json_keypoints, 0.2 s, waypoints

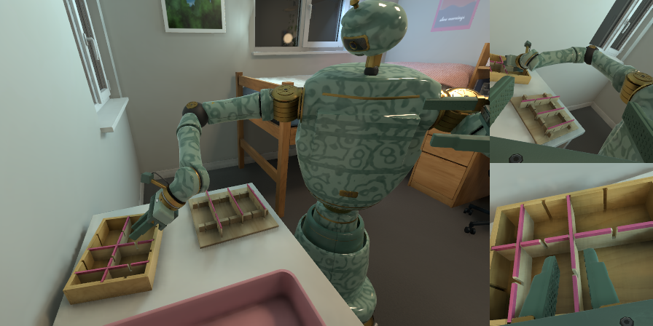R 514 -579 88, 41 -67 -62, -86 -51 -1, 26. L 432 51 409, -19 -98 -7, -94 16 28, 110. Base. Camera 892 -161 520, -86 -25 -44, -27 96 -1
{"right": {"points": [465.1, -498.5, 162.6, 533.9, -567.1, 88.5, 494.3, -590.7, 87.9]}, "left": {"points": [454.3, 168.7, 417.3, 370.3, 61.6, 427.6, 493.2, 40.6, 390.6]}, "base": [0.0, 0.0, 0.000]}

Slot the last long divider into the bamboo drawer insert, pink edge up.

{"right": {"points": [428.0, -491.5, 174.9, 510.5, -543.1, 101.1, 477.2, -575.1, 100.6]}, "left": {"points": [453.9, 168.6, 417.4, 370.0, 61.5, 427.6, 492.9, 40.6, 390.7]}, "base": [-0.1, -0.1, 0.000]}
